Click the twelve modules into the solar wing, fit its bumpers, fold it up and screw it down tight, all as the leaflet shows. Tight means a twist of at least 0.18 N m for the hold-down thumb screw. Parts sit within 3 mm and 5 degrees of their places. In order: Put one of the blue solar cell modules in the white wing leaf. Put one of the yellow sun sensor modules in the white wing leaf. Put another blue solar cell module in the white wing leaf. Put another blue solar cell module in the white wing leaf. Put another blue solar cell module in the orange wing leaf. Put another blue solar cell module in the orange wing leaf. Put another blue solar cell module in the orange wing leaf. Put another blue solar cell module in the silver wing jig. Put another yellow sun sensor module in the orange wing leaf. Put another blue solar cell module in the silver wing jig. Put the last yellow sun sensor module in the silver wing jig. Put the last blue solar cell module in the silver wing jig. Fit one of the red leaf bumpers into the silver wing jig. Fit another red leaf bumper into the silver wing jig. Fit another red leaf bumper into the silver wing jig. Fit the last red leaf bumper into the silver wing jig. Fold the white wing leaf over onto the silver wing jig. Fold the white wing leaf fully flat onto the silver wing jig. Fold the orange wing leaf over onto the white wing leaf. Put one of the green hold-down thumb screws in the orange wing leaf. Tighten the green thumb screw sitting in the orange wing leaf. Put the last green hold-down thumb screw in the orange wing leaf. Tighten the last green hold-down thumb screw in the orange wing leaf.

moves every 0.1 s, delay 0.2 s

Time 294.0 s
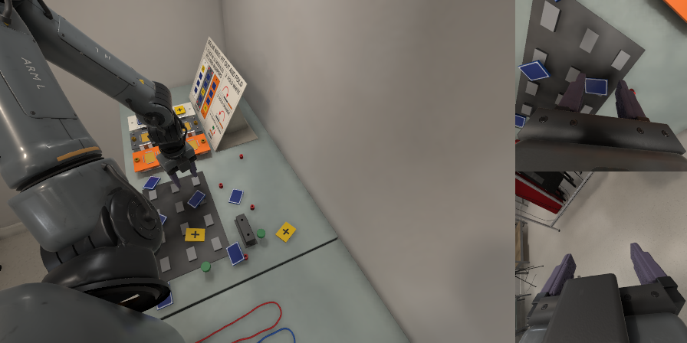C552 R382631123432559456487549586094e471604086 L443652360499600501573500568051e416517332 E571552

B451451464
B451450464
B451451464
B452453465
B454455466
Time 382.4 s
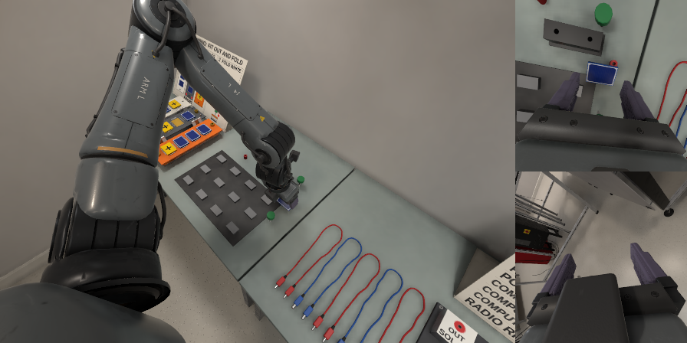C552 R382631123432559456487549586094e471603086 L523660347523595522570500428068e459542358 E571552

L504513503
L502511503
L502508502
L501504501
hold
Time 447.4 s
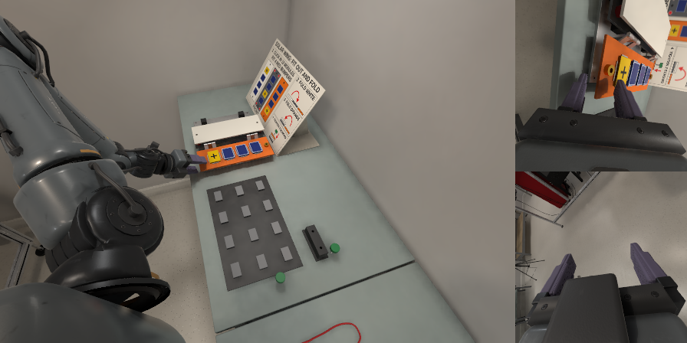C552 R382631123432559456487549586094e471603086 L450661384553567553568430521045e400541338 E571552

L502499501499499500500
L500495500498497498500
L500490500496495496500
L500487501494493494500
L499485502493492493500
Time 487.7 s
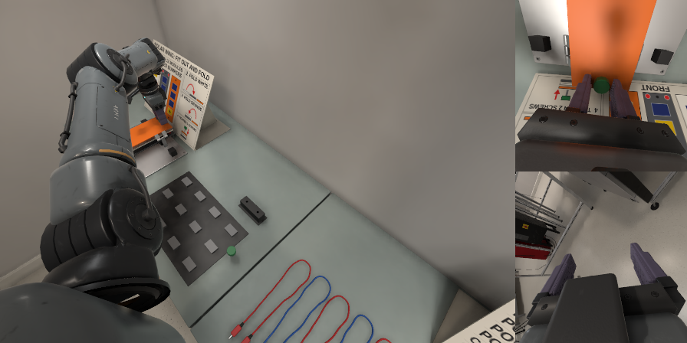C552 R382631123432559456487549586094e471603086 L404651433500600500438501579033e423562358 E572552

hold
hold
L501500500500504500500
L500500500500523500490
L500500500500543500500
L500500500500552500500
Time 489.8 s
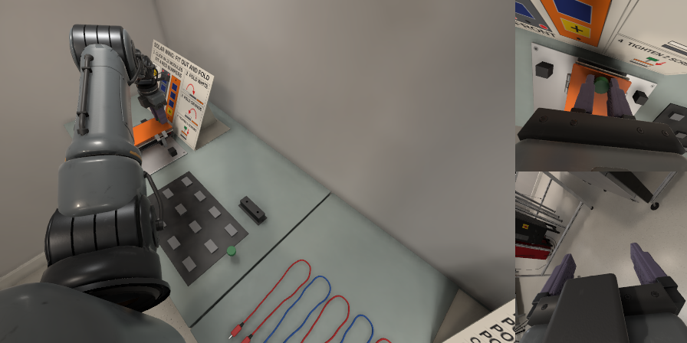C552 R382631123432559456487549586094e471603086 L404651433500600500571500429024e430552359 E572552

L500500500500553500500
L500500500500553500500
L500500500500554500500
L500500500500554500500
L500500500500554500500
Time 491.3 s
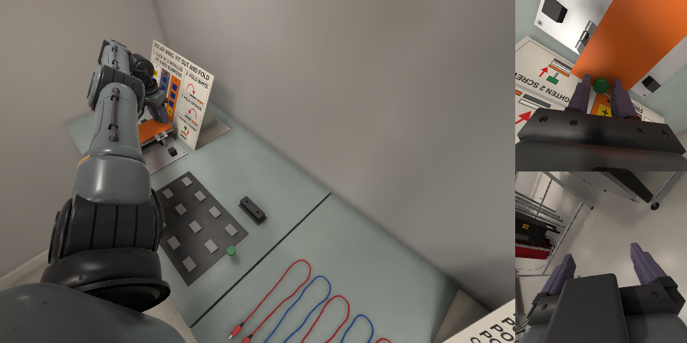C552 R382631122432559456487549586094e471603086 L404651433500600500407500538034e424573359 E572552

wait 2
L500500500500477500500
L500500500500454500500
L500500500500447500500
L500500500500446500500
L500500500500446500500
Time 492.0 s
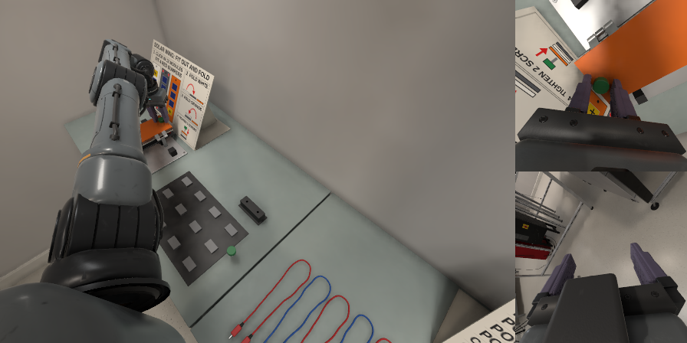C552 R382631123432559456487549586094e471603086 L404651433500600500400500494033e426571360 E572552

L500500500500446500500
L500500500500446500500
L500499500500447500500
L500499500499447500500
L500500500499446501500
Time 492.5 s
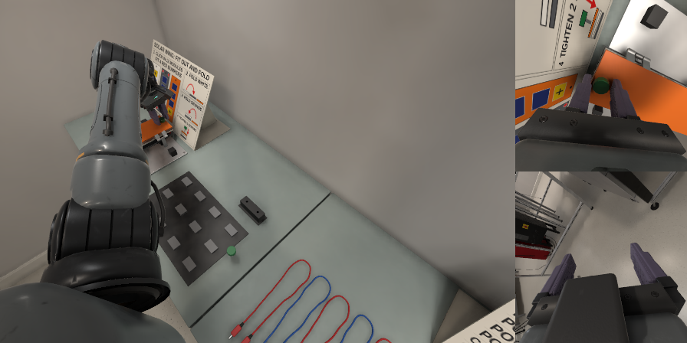C552 R382631123432559456487549586094e471603086 L404651433501600500454500411033e431562361 E572552

L500500500500446501500
L500500500501447501500
L500500500500446500500
L500499500500446500500
L499500500500447500500
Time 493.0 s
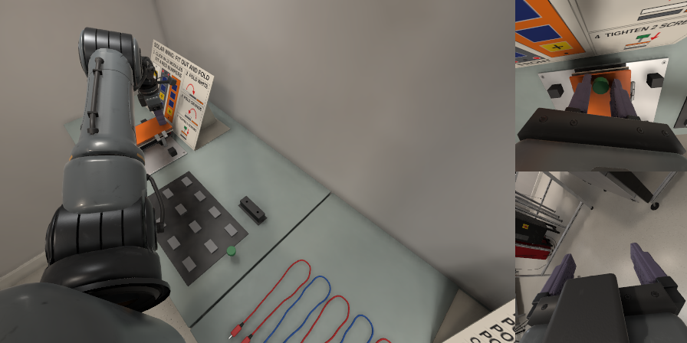C552 R382631123432559456487549586094e471603086 L404651433500600500552500414033e431555360 E572552

L500500501500447501500
L501500500500446501500
L500499500500446500500
L500500500500446500500
L500501500499446500500
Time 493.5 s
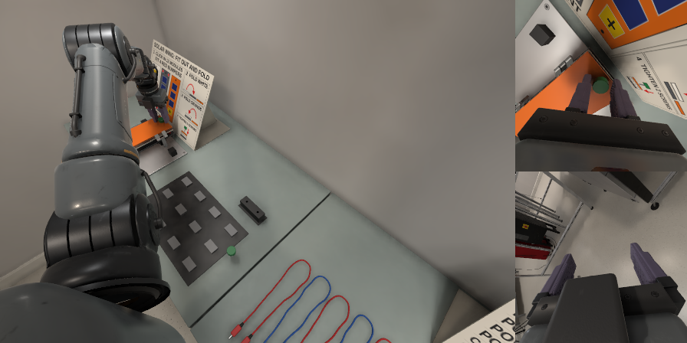C552 R382631122432559456487549586094e471603086 L404651433500600500599500490033e429552358 E572552

L500500500499447501500
L500500500500447501500
L500500500500446500500
L499500500500446500500
L499500500499447501500
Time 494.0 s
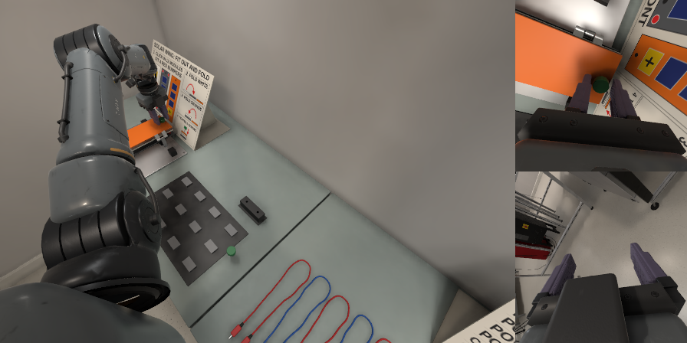C552 R382631123432559456487549586094e471603086 L404651433500600500552500586033e425553357 E571552

L500500500499447501500
L501500500500446500500
L500500500500450500500
L500501500500469500500
hold
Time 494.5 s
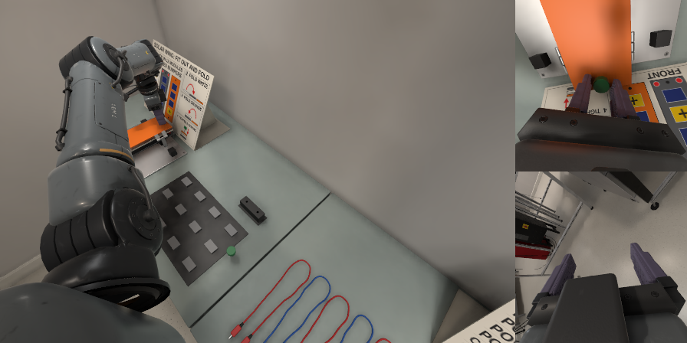C552 R382631123432559456487549586094e471603086 L404651433500600500462500593033e423559358 E571552

hold
L499500500499501500483
hold
L500500500500500500500
hold
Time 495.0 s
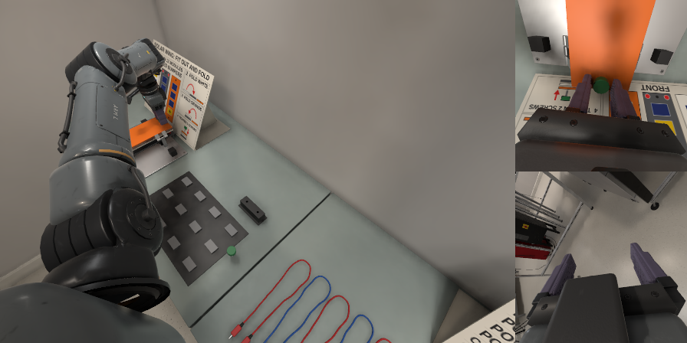C552 R382631123432559456487549586094e471603086 L404651433501600499439501579033e423562358 E572552

hold
hold
hold
hold
L500500500500504500490
L500500500500523500500
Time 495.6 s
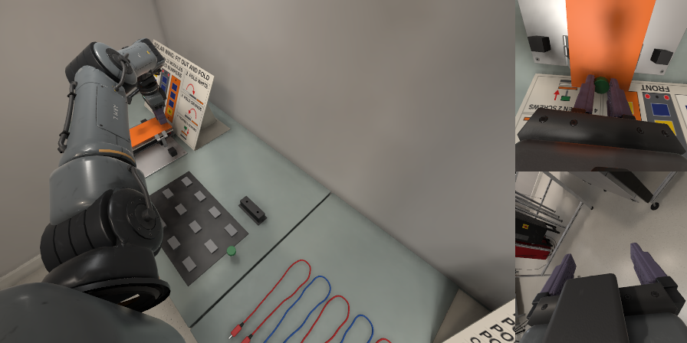C552 R382631123432559456487549586094e471603086 L404651433500600500438501579024e423562358 E572552

L500500500500543500500
L500500500500552500500
L500500500500554500500
L500500500500554500500
L500500500500554500500
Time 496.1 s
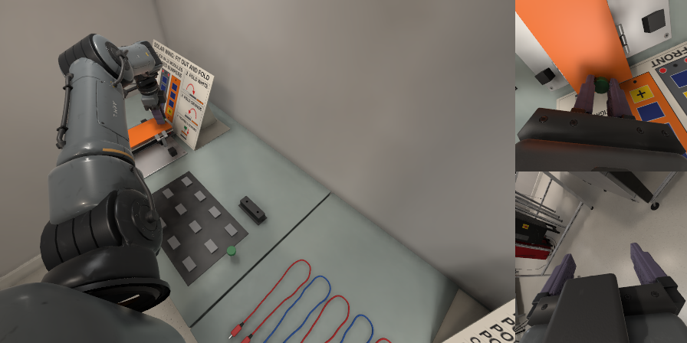C552 R382631122432559456487549586094e471603086 L404651433500600500498500600024e424558358 E572552

L500500500500554500500
L500500500500554499500
L500500500500554499500
L500500500500553500500
L500500500500553500500
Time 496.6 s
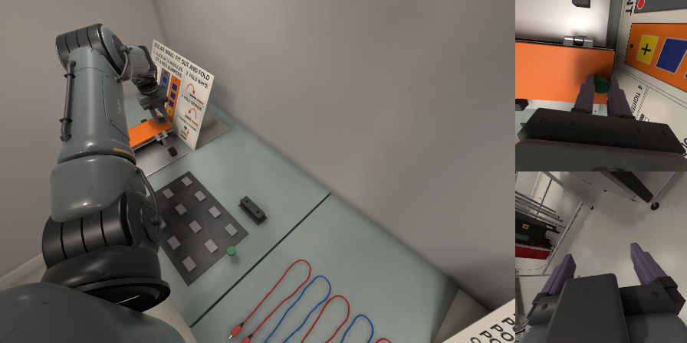C552 R382631122432559456487549586094e471603086 L404651433500600500585500552024e426553358 E572552

L500500500500554499500
L500500500500554499500
L500500500500554499500
L500500500500554499500
L500500500500554499500
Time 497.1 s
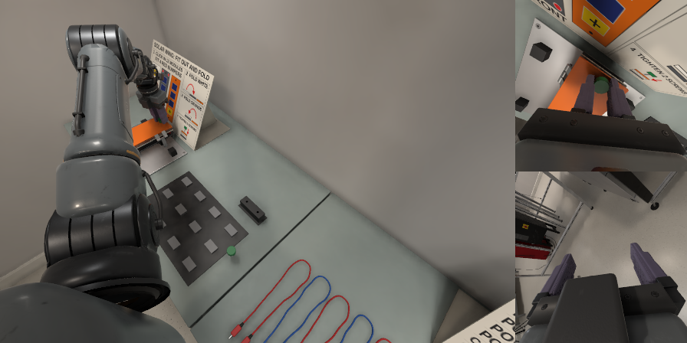C552 R382631123432559456487549586094e471603086 L404651433500600500589500455024e429552358 E572552

L501500500500554499500
L501500500500554499500
L500500500500554500500
L500500500500555500500
L500500500500555500500e499518503
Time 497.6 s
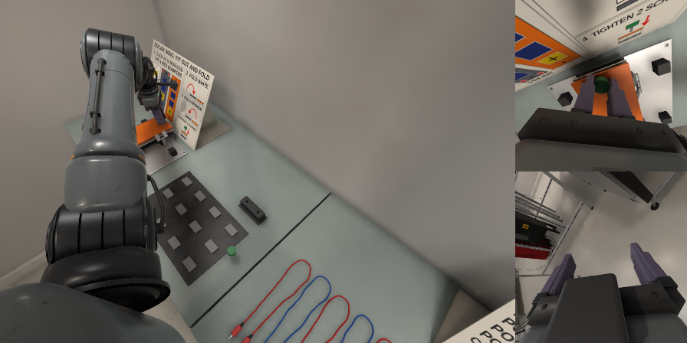C552 R382631123432559456487549586094e471603086 L404651433500600500508500400024e432555360 E572552

L500500500500555500500
L500500500500555500500
L500500500500555500500
L500500500500555500500
L500500500500555500500
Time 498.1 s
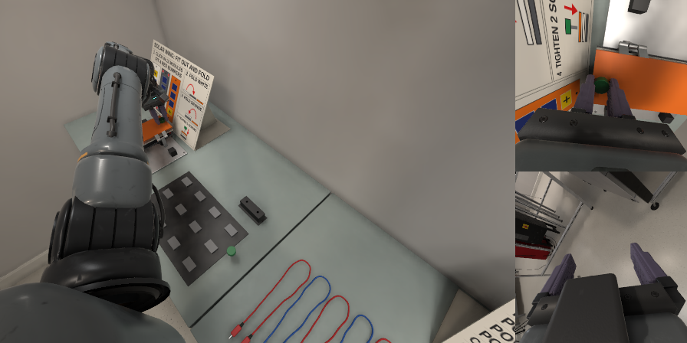C552 R382631123432559456487549586094e471603086 L404652433500600500419501442024e431564361 E572552

L500500500500555500500
L500500500500551500510
L500500500500533500509
hold
hold
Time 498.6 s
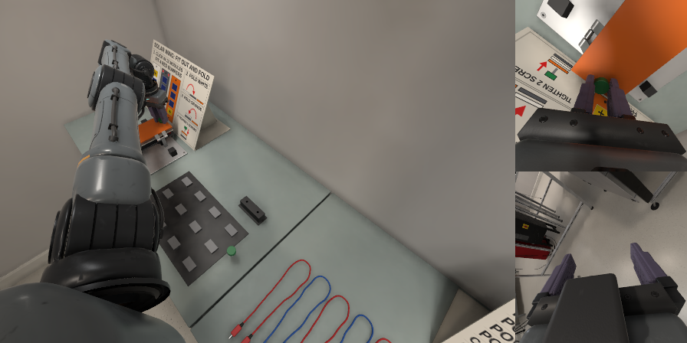C552 R382631122432559456487549586094e471603086 L404652433500600500405500532024e425573360 E572552

hold
hold
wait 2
L500500500500481500500
L500500501500461500500
L500500501500455500500
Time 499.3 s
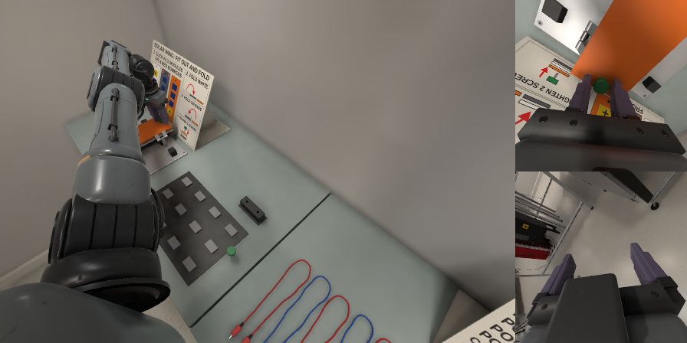C552 R382631123432559456487549586094e471603086 L404652433500600500407500537033e424574359 E572552

L500499500500454500500e515479504
L500499500500454500500
L501500500500458500500
L500500500500474501500
hold
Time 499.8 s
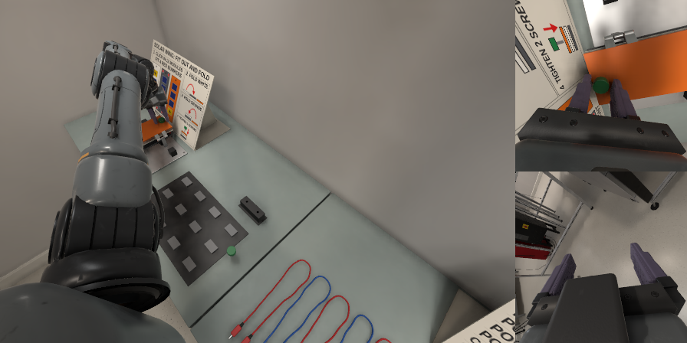C552 R382631123432559456487549586094e471603086 L404651433501600500409501458033e430566361 E572552

L500500500500499500500
L500500500500500500483
L499500500
L500500500
hold
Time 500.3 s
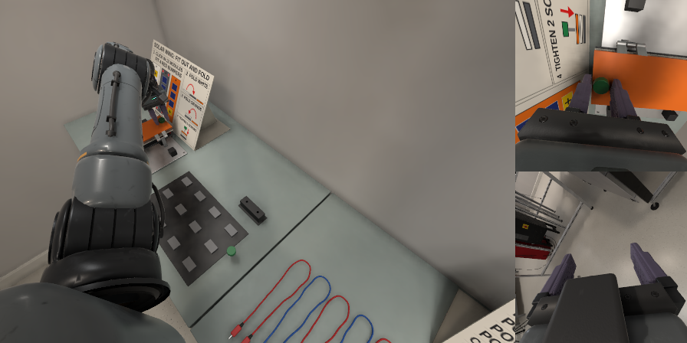C552 R382631123432559456487549586094e471603086 L404651433500600500421500438033e431563361 E571552

hold
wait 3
L500500500500502500500
L500500500500513500500
L500500500500525500500
L500500500500531500500
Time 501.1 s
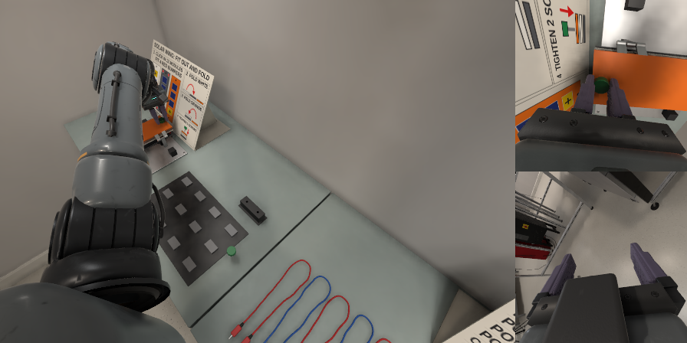C552 R382631123432559456487549586094e471603086 L404651433500600500421500439024e431563361 E572552

L500500500500530500500
L500500500499519500500
hold
L500500500500502500500
hold
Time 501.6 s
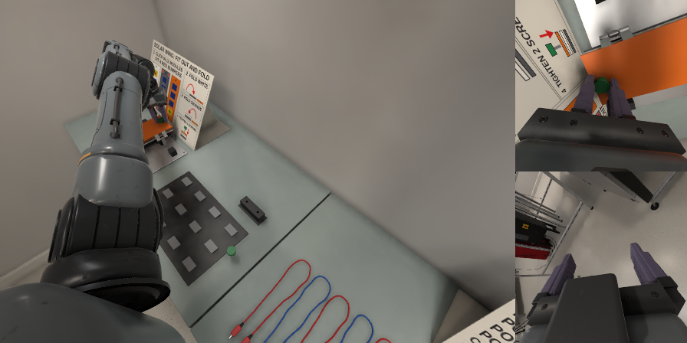C552 R382631123432559456487549586094e471603086 L404651433500600500402500478024e429568361 E572552

hold
L500500500500515500500
L500500500500527500500
L500500500500521500500
hold
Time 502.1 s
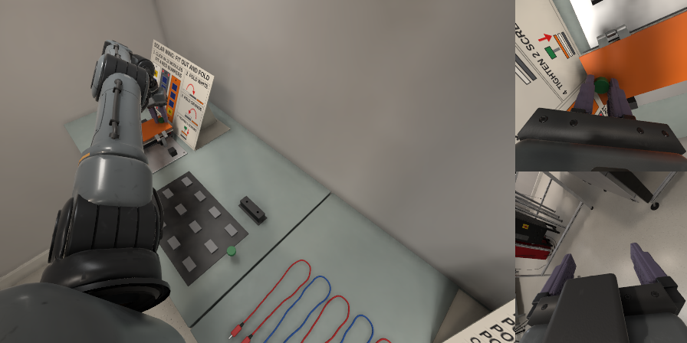C552 R382631123432559456487549586094e471603086 L404651433500600500402500482024e428569361 E572552

hold
L500500500500501500512
hold
hold
hold
hold
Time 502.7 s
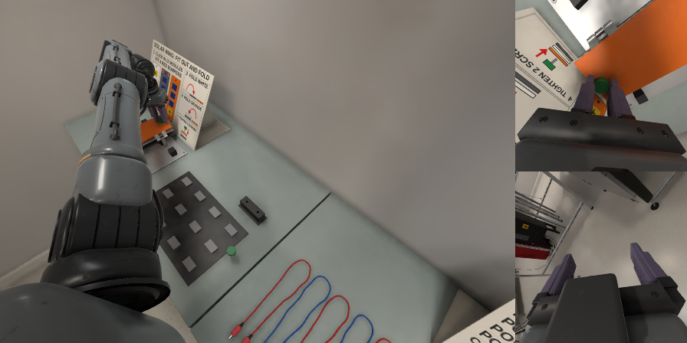C552 R382631123432559456487549586094e471603086 L404651433500600500400500506024e427571360 E572552

hold
L500499500
L500494500
L500488500
L500486500
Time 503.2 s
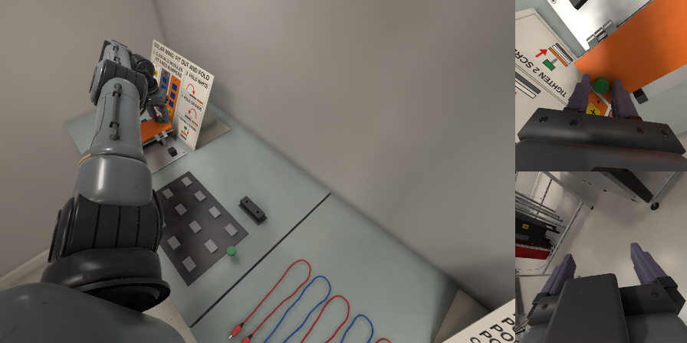C552 R382631123432559456487549586094e471603086 L404651433500600500400500506036e427571360 E572552

L500488500
L500493500
hold
hold
hold
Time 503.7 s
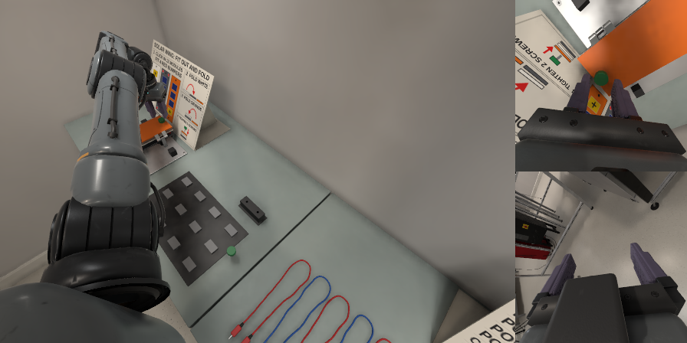C552 R382631123432559456487549586094e471603086 L404645433500600500400500506036e428566360 E572552

hold
B499494500
B499484500
B498472500
B496461501
B495453501
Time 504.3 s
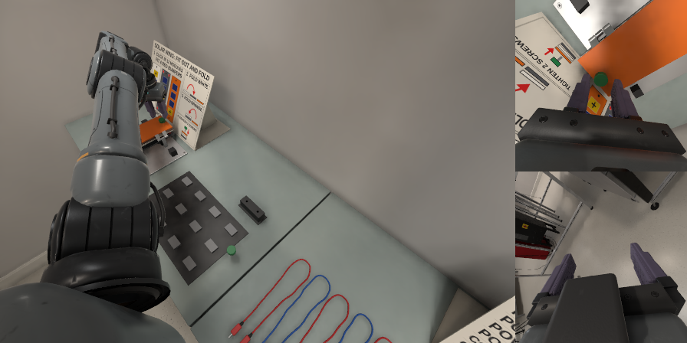C551 R382631123432559456487549586094e471603085 L404645434500600500400500506036e428566360 E572552

B495446500
B495440500
B494436500
B494435500
B494436500
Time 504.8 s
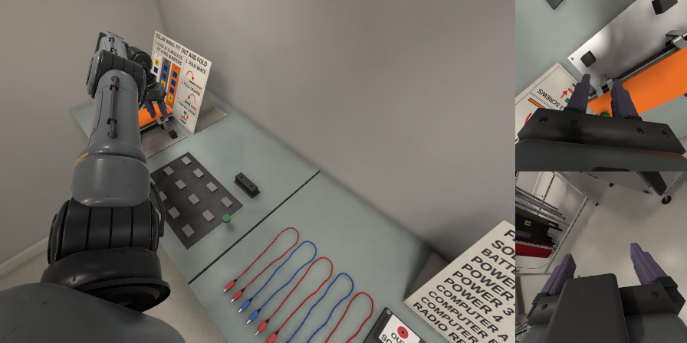C552 R382631123432559456487549586094e471603086 L404645433500600500400500506036e428566360 E572552

B494440501
B495445501
B495452500
B496460500
B497470500
